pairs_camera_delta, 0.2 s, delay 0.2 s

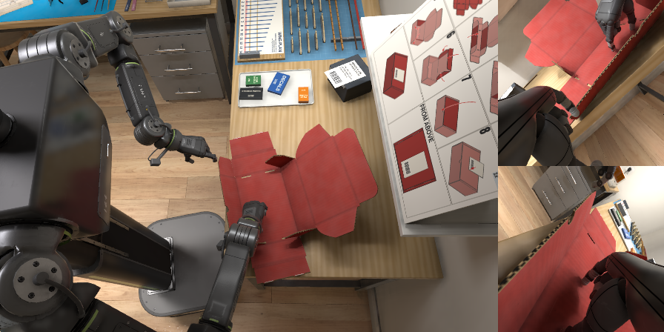R 26 156 934, 36 37 86, -11 -89 43, 40, tips 9 4 104, 11 75 105, 5 37 61, -8 34 55, -18 33 49. L -145 -15 997, 20 43 88, -98 4 21, 41, tips 13 -3 99, 13 -76 100, 5 -36 63, -8 -34 56, -18 -33 50. Base. Camera 1723, -10 -43 -90

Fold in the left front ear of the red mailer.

R: position x=+3 y=+6 z=+8 rotation rx=-0.3 ry=-0.3 rz=+0.3 grip=-1 thumb thumb_x=+3 thumb_y=+0 thumb_z=+1 index index_x=+1 index_y=+0 index_z=+0 middle middle_x=+0 middle_y=+0 middle_z=-1 ring ring_x=+0 ring_y=+0 ring_z=+0 little little_x=+0 little_y=+0 little_z=+0 | L: position x=+3 y=+0 z=+1 rotation rx=+0.1 ry=-0.3 rz=+0.1 grip=+1 thumb thumb_x=+0 thumb_y=+0 thumb_z=-1 index index_x=-1 index_y=-1 index_z=+0 middle middle_x=+0 middle_y=+0 middle_z=+0 ring ring_x=+0 ring_y=-1 ring_z=+0 little little_x=+0 little_y=+0 little_z=+0 | base forward=+0 left=+0 turn_left=+0.0
